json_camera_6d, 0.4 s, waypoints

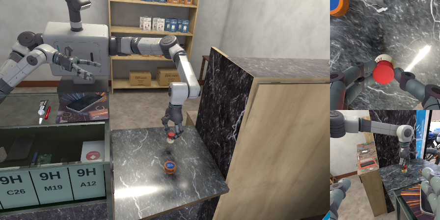R -345 -192 1039, 94 31 12, -8 57 -82, 111, tips 0 -63 148, 12 65 149, -12 65 149. L 30 117 1052, -11 84 53, -72 -43 55, 22, tips 0 20 145, 12 -20 146, -12 -20 146. Camera 721, 9 -85 -51
{"right": {"position": [-0.345, -0.192, 1.039], "rotation": [0.319, -0.765, -0.559, -0.081, 0.566, -0.821], "gripper": 0.111, "thumb": [0.000, -0.063, 0.148], "index": [0.012, 0.065, 0.149], "middle": [-0.012, 0.065, 0.149]}, "left": {"position": [0.030, 0.117, 1.052], "rotation": [-0.689, 0.320, -0.651, -0.717, -0.432, 0.547], "gripper": 0.022, "thumb": [0.000, 0.020, 0.145], "index": [0.012, -0.020, 0.146], "middle": [-0.012, -0.020, 0.146]}}

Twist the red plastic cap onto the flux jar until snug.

{"right": {"position": [-0.250, -0.230, 1.101], "rotation": [-0.127, -0.730, -0.672, 0.057, 0.671, -0.739], "gripper": 0.093, "thumb": [0.000, -0.055, 0.146], "index": [0.012, 0.053, 0.147], "middle": [-0.012, 0.053, 0.147]}, "left": {"position": [-0.005, 0.087, 1.079], "rotation": [-0.569, 0.391, -0.723, -0.808, -0.432, 0.402], "gripper": 0.007, "thumb": [0.000, 0.004, 0.139], "index": [0.012, -0.007, 0.142], "middle": [-0.012, -0.008, 0.142]}}
